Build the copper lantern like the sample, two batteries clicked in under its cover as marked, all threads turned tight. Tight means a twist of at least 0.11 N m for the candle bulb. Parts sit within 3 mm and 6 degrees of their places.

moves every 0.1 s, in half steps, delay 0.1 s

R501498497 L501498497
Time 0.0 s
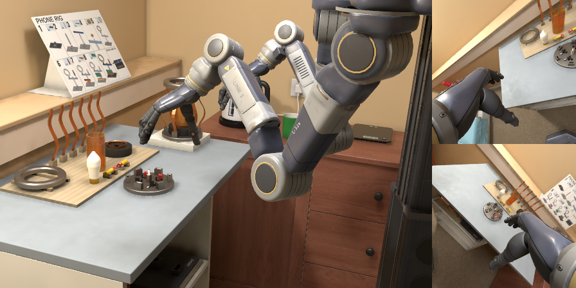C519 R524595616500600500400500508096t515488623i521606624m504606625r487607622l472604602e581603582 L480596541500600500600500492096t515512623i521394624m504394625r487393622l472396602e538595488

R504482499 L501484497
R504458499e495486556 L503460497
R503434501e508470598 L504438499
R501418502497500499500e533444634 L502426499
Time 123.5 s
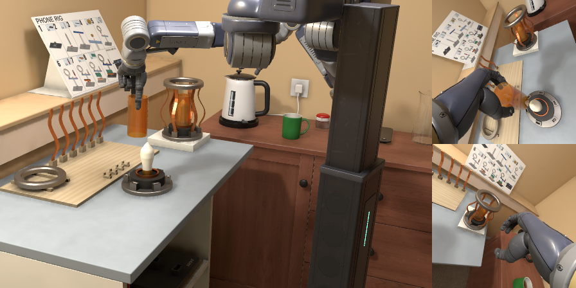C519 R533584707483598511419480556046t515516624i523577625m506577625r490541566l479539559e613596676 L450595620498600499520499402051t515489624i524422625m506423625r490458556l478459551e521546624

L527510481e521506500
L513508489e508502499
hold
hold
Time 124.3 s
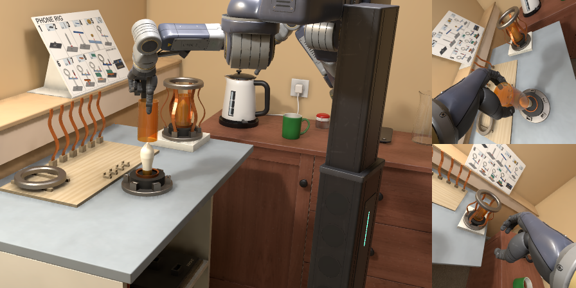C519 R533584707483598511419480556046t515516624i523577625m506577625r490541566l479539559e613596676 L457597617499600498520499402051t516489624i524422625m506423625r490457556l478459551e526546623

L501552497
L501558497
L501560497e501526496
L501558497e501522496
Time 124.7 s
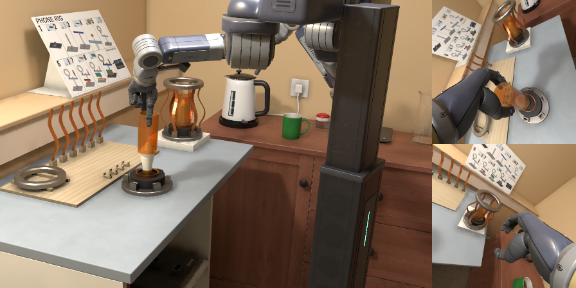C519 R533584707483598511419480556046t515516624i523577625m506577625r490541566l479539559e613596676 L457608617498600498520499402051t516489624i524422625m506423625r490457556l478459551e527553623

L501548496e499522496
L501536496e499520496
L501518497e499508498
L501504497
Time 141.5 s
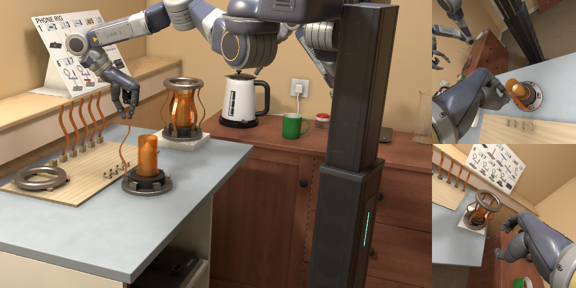C519 R533584707483598511419480556046t515516624i523577625m506577625r490541566l479539559e613596676 L442604615506600501401506492000t515461624i516447626m507455564r490457558l478459552e482528611

L501504497
L501506497
L499510496
L496512495
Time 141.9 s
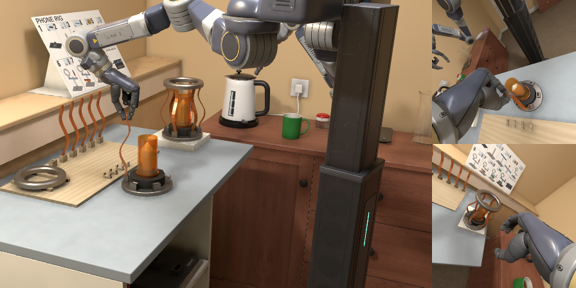C519 R533584707483598511419480556046t515516624i523577625m506577625r490541566l479539559e613596676 L442605615506600501401506492000t515461624i516447626m507455564r490457558l478459552e482529611

L496514495
L497514497
L499512496
L501510496
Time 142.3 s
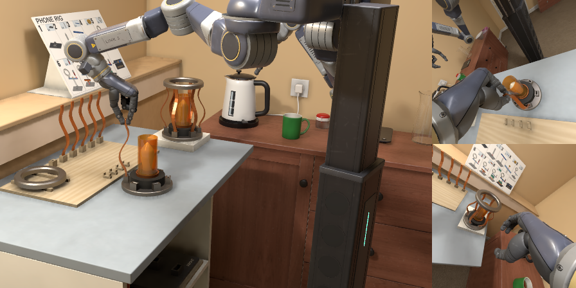C519 R533584707483598511419480556046t515516624i523577625m506577625r490541566l479539559e613596676 L441608615506600501401506492000t515461624i516447626m507455564r490457558l478459552e480531610

L501508496
hold
hold
hold
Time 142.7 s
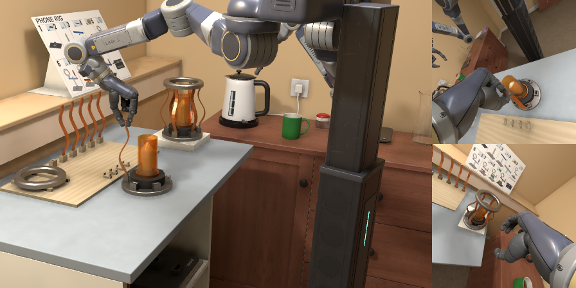C519 R533584707483598511419480556046t515516624i523577625m506577625r490541566l479539559e613596676 L441609615506600501401506492000t515461624i516447626m507455564r490457558l478459552e480532610

hold
Lt501496499i501504499
L501500497t500501500i500501500
Lt500502500i500499500
Lt500503500i500498500
L501498496t500503500i499496500
L501496496t500507500i499491499m500500502r500500502l500500502
L501488497t500505500m500502504l501502503
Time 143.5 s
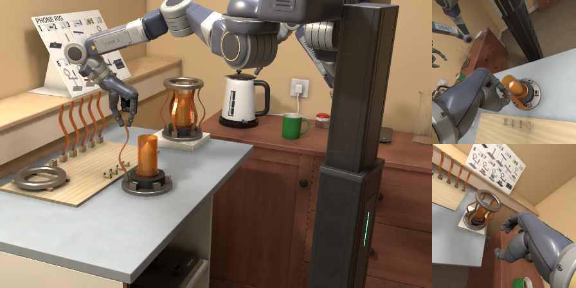C519 R533584707483598511419480556046t515516624i523577625m506577625r490541566l479539559e613596676 L441609615506600501401506492000t515464624i516444626m507455564r490457558l478459552e480532610

L501480497m500502505r500503504l500501502
L501478497t500501500m500500502r500502504l501502503
L501478496t500501500m500500502r500500503l501502503
L501486496m500500502r500499503
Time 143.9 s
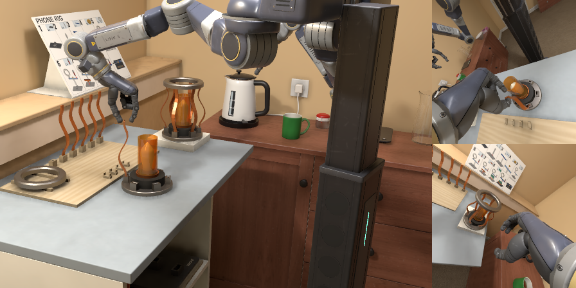C519 R533584707483598511419480556046t515516624i523577625m506577625r490541566l479539559e613596676 L441606615506600501401506492007t515469624i515437625m507457569r490460562l478460555e481531610

Lr500500502l500500502
Lm500500502r500500502
Lm500500502
Lm499500502r500500501l500500501
L501498502498500501500m499500502r500501501
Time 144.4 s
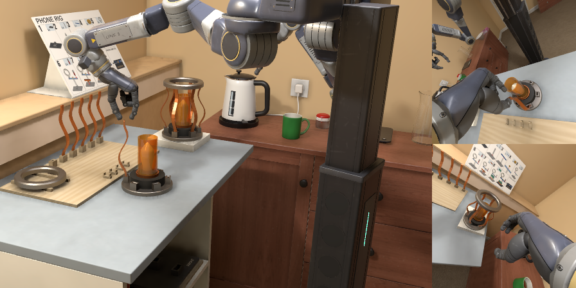C519 R533584707483598511419480556046t515516624i523577625m506577625r490541566l479539559e613596676 L441604615506600501401506492008t515470624i515436625m507457572r490459565l478461559e481530610

L502494506494498502500
L503482501498498501500m500499502
L502472493502500499500e498478494
L501472489504502499500e495474491
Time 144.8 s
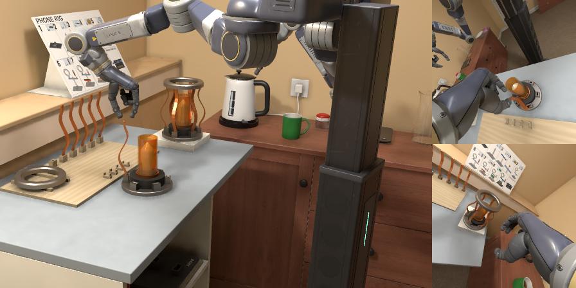C519 R533584707483598511419480556046t515516624i523577625m506577625r490541566l479539559e613596676 L441603616505600499401505491008t515470624i515436625m506457573r490460566l478461560e482529611

L499478492504502499500e495480491
L501488496
hold
hold
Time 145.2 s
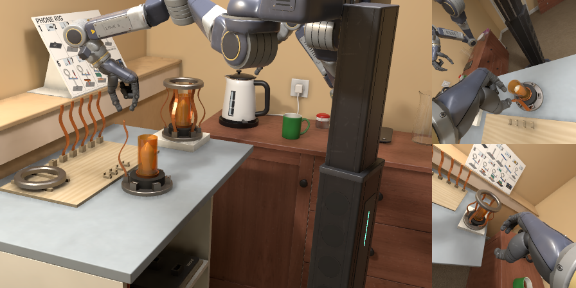C519 R533584707483598511419480556046t515516624i523577625m506577625r490541566l479539559e613596675 L441598615506600501401506492008t515470624i515436625m506456574r490460566l478461560e481525609

hold
R501490497e504486505 L501490496e497492499
R501474497e503472503 L501474496e497476499
R501458496e499460504 L501458496e497462499
R501448496e499452511 L501450497e499456498
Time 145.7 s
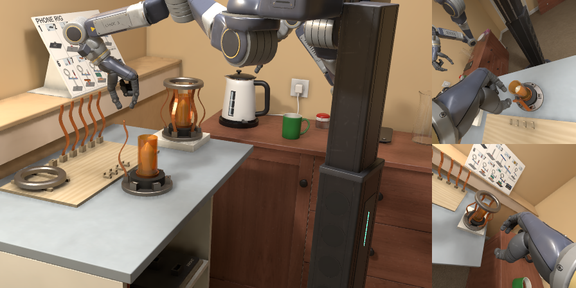C519 R533581708484598511419480556046t515516624i523577625m506577625r490541566l479539559e614593676 L441595615506600501401506492008t515470624i515436625m506456574r490460566l478461560e481522609

R501448496e499452511 L501450497e499458498
R501456497e499456504 L501456497e497460499
R501460497e498460501 L501460496e497462499
R501460497e498462501 L501462496e497464499
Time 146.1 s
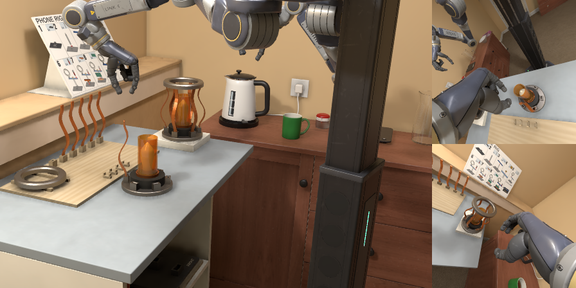C519 R533570707483598511419480556046t515516624i523577625m506577625r490541566l479539559e614583677 L441584615506600501401506492008t515470624i515436625m506456574r490460566l478461560e481512609

R501466496e498466494 L501468497e496468499
R501482496e498480488 L501482497e496480499
hold
hold
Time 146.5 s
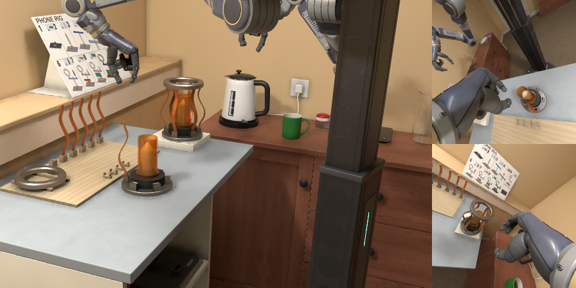C519 R533564707483598511419480556046t515516624i523577625m506577625r490541566l479539559e614576676 L441578615506600501401506492008t515470624i515436625m506456574r490460566l478461560e481505609

hold
hold
hold
B500497495
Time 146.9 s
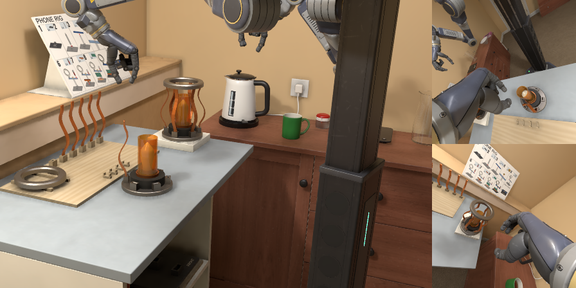C519 R533564707483598511419480556046t515516624i523577625m506577625r490541566l479539559e614576675 L441578615506600501401506492008t515470624i515436625m506456574r490460566l478461560e481505609

B500490484
B499482469
B499474455
R511502509 L511496509501500502500 B498468444
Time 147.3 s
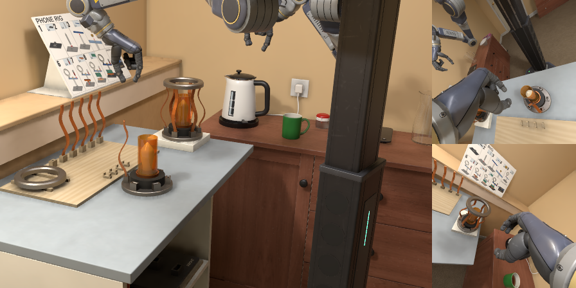C519 R540563711485598512422480560046t515516624i523577625m506577625r490541566l479539559e621576676 L444578623507600501400507497008t515470624i515436625m506456574r490460566l478461560e485505617

B498463437
B497460432
L502498493 B497460430
B497461431
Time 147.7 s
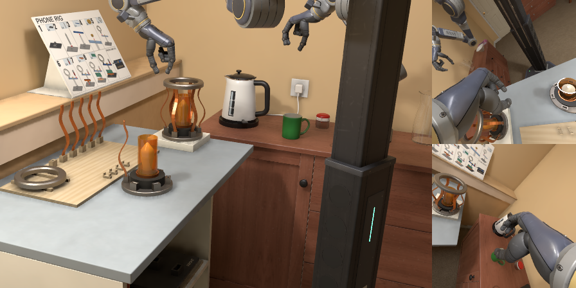C519 R577564727487598514435480573046t515516624i523577625m506577625r490541566l479539559e648576677 L466578660506600500401506516008t515470624i515436625m506456574r490460566l478461560e504504644

B498464435
B498468443
B498474454
B499481467
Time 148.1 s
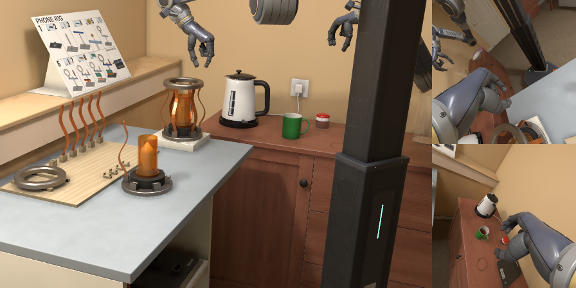C519 R618564735489598517451480585046t515516624i523577625m506577625r490541566l479539559e677576671 L495578691506600499407506535008t515470624i515436625m506456574r490460566l478461560e529504668

B500489481
hold
hold
hold
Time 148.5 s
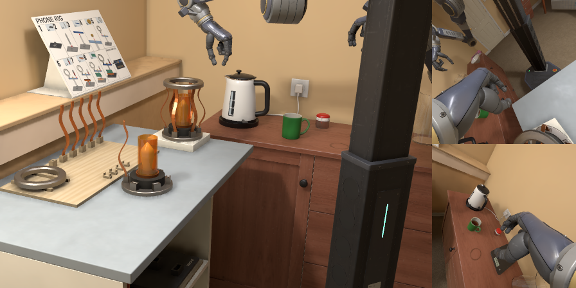C519 R632564735490598518457480588046t515516624i523577625m506577625r490541566l479539559e686576669 L506578700505600499409506541008t515470624i515436625m506456574r490460566l478461560e538505675

hold
hold
hold
hold
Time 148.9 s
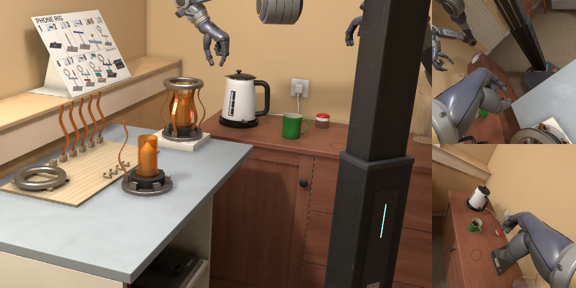C519 R630564735491598518457480588046t515516624i523577625m506577625r490541566l479539559e686576668 L505578699506600499409506541008t515470624i515436625m506456574r490460566l478461560e538504675

hold
hold
hold
hold
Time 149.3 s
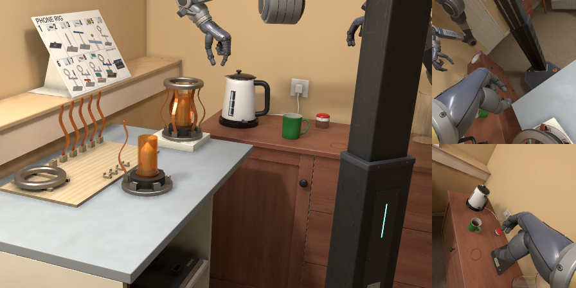C519 R631564735491598518457480588046t515516624i523577625m506577625r490541566l479539559e686576668 L505578700506600499409506541008t515470624i515436625m506456574r490460566l478461560e538504675

hold
hold
L501498497
hold
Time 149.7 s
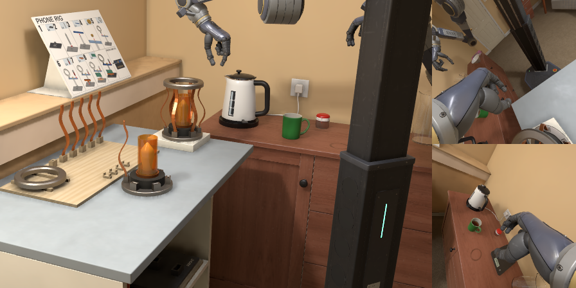C519 R631564735491598518457480588046t515516624i523577625m506577625r490541566l479539559e686576668 L505578700506600499409506541008t515470624i515436625m506456574r490460566l478461560e538504675

hold
hold
L473506496500484500500t500505500i500496500
L444514497500466500500
L417522497500450500500
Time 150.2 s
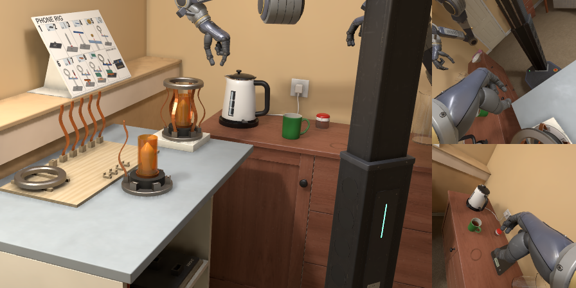C519 R631564735491598518457480588046t515516624i523577625m506577625r490541566l479539559e686576668 L503579700506600499407506537010t515471624i515435625m506456574r490460566l478461560e536505675

L398528497500438500500e400522482
L390530498502434499500e395524473
L390528498502434499500e400526465
L392528497500434500500
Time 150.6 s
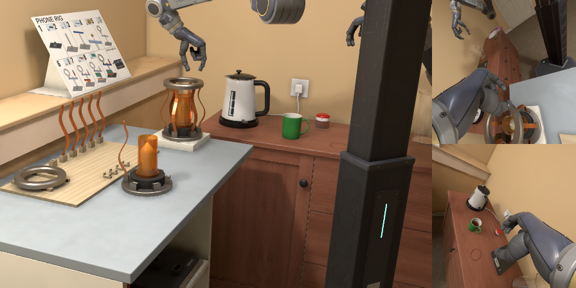C519 R630564735491598518457480588046t515516624i523577625m506577625r490541566l479539559e686576668 L482584700506600501400506494015t515474624i516432625m506456575r490460566l478461560e516510671

L394528496500432500500
L394526492503432501500
L397522487501434502500
L402516475499434503500
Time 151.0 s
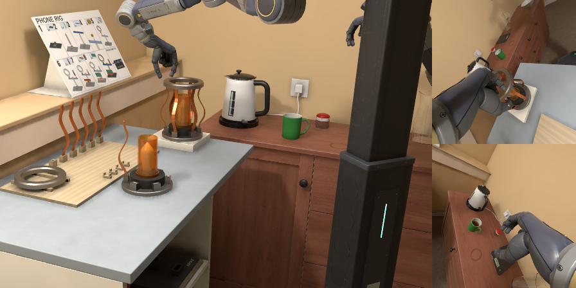C519 R630564735491598518457480588046t515516624i523577625m506577625r490541566l479539559e686576668 L458591699506600504416507446015t515474624i516432625m506456575r490460566l478461560e498517661

L404508462499432503500
L409500447499432504500
L413496440497434505500
L417496438497434503500
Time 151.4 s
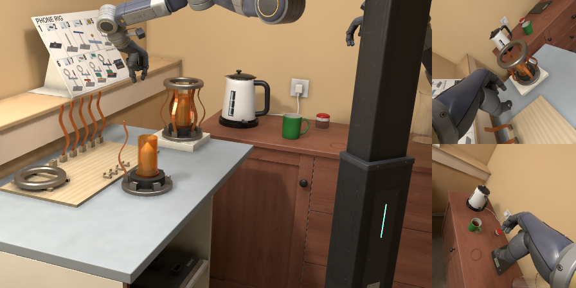C519 R630564735491598518457480588046t515516624i523577625m506577625r490541566l479539559e686576668 L437593691502600504454505411015t515474624i516432625m506456575r490460566l478461560e490518655

L421500437496434501500e486488482
L423504439498434501500e488490483
L427508442501434502500e489496487
L430512445501434502500e488504489
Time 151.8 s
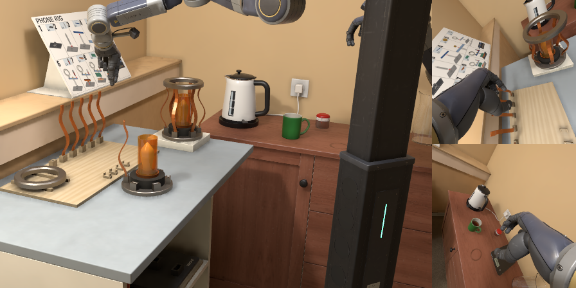C519 R630564735491598518457480588046t515516624i523577625m506577625r490541566l479539559e686576668 L419593677500600503504503400015t515474624i516432625m506456575r490460566l478461560e486516650

L433514448501434502500e494508494
L435518449501434502500e494516496
L435520449503434501500e494522494
L435520447501434502500e491526492
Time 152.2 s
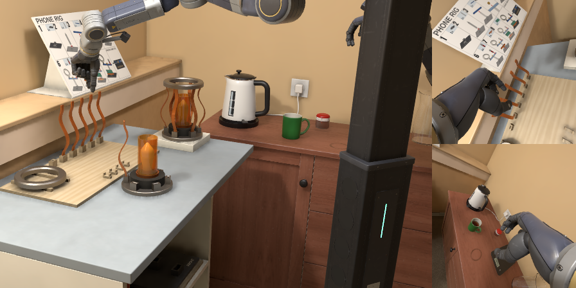C519 R630564735491598518457480588046t515516624i523577625m506577625r490541566l479539559e686576668 L403597665499600503552503415015t515474624i516432625m506456575r490460566l478461560e484517648

L436518451501436504500e491526492
L444518457501442504500
L453514465501452502500
L467510475499466503500
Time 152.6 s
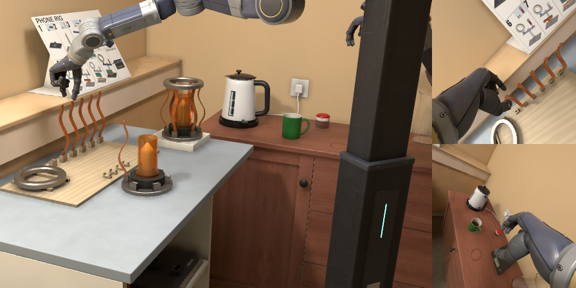C519 R630564735491598518457480588046t515516624i523577625m506577625r490541566l479539559e686576668 L389601654496600503586505450015t515474624i516432625m506456575r490460566l478461560e483523646

L480508483499478503500
L491502492501490502500
hold
hold
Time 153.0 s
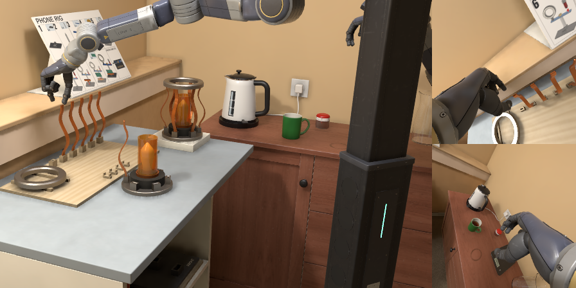C519 R630564735491598518457480588046t515516624i523577625m506577625r490541566l479539559e686576668 L383603650495600502594506466015t515474624i516432625m506456575r490460566l478461560e482528644

hold
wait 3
L504498499
hold
L504498499
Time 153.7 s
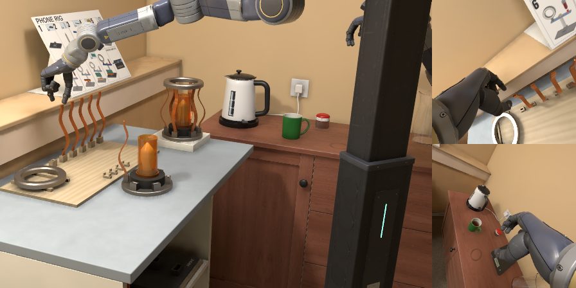C519 R630564735491598518457480588046t515516624i523577625m506577625r490541566l479539559e686576668 L383603650494600502594506466015t515474624i516432625m506456575r490460566l478461560e482528645

hold
hold
L506512511t500496500i499503500
L507524521500502500500t500495500
L506530517i500504500
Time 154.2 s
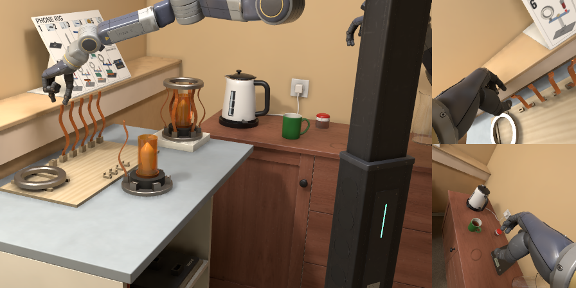C519 R630564735491598518457480588046t515516624i523577625m506577625r490541566l479539559e686576668 L384605652495600502594506466013t515473624i515433625m506456575r490460566l478461560e482528645

L503528503t500496500i500504500
L504516499t500497500i501504500
Lt500497500i500504500
L502498499t500497500i501504500
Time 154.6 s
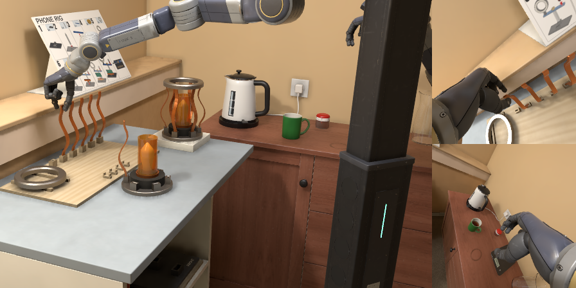C519 R630564735491598518457480588046t515516624i523577625m506577625r490541566l479539559e686576668 L384610654495600502594506465005t515468624i516438625m506456574r490460566l478461560e482533644

Lt500496500i500504500
Li501504500
Lt500496500i500504500
Lt499496500i500504500
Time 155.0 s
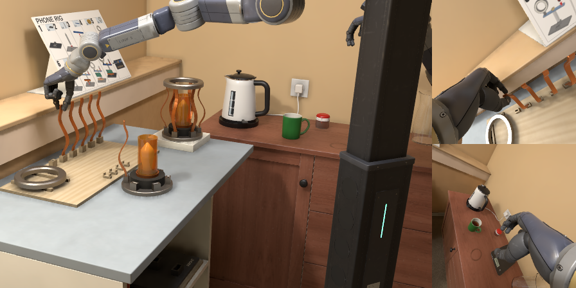C519 R630564735491598518457480588046t515516624i523577625m506577625r490541566l479539559e686576668 L384610654495600502594506465000t515464624i516443625m506456574r490460566l478461560e482533644

Li500504500
Lt500496500i501505500
Lt501497499i501503499m500500499
Lt501493498i501507497m500500497r500500497l501499498
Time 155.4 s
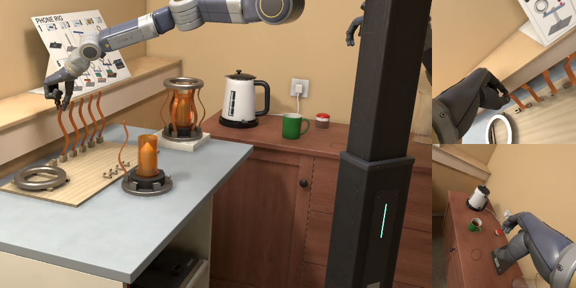C519 R630564735491598518457480588046t515516624i523577625m506577625r490541566l479539559e686576668 L384610654494600502594506465000t515461625i516445626m506456574r490460566l478461560e482533644

Lt501493497
L503496497t501492497i501508497m500500497r500500497l501499497
L503482497m500500497r500500497e499484503
L502466499m500500497r500500497l500500498
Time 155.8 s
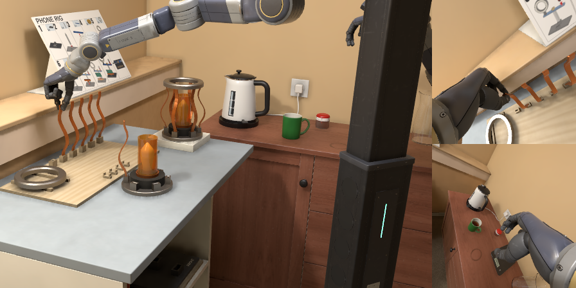C519 R630564735491598518457480588046t515516624i523577625m506577625r490541566l479539559e686576668 L384610654495600502594506465000t515461624i516446625m506456571r490460563l479460557e482533644

L502460499m500500497r500500497l500500498
L503466497
L504478499m500500497r500499498l500499498
hold
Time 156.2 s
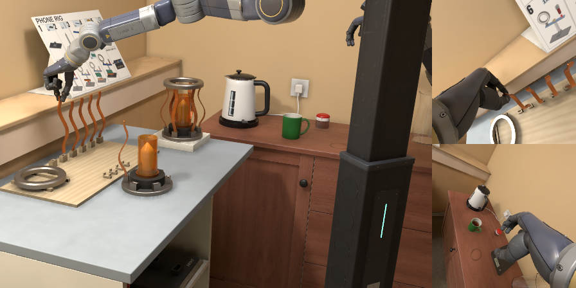C519 R630564735491598518457480588046t515516624i523577625m506577625r490541566l479539559e686576668 L384602654494600502594506465000t515460624i516446625m506456568r490460560l479460554e483528646

hold
Lm500499498r500499498l500499499
L503498497
L506496494500496500500
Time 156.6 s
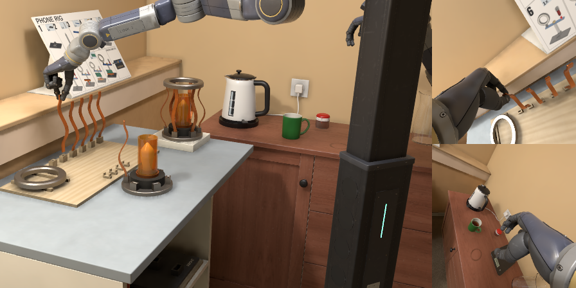C519 R630564735491598518457480588046t515516624i523577625m506577625r490541566l479539559e686576668 L384602654495600502594506465000t515460624i516446625m506455565r490459558l478459553e483527646

L514492491500488500500
L523486486500478500500
R504500499 L532482481499468498500
L542478474499458498500e545486549
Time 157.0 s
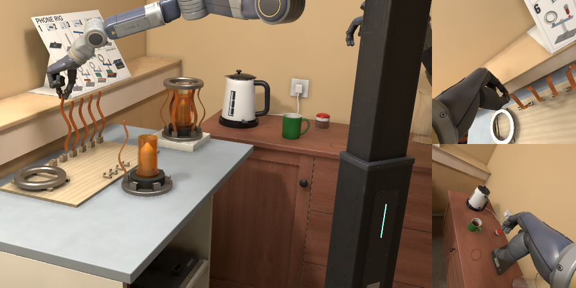C519 R630564735491598518457480588046t515516624i523577625m506577625r490541566l479539559e686576668 L387600652495600502597506477000t515460624i516446625m506455564r490458557l478458553e486526650

L547474470497450499500
L552476466497446497500
L552478464499442496500
L550482465499440498500
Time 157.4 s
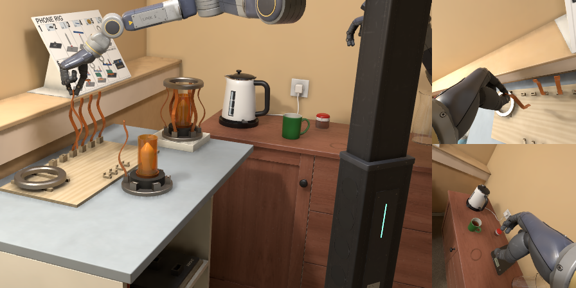C519 R630564735491598518457480588046t515516624i523577625m506577625r490541566l479539559e686576668 L398595646496600499599504516000t515460624i516446625m506455564r490458557l478458553e498525662

L546486468497438499500e545534523
L541492472498436501500e527534512
L538494473498436501500
L538498475497434499500
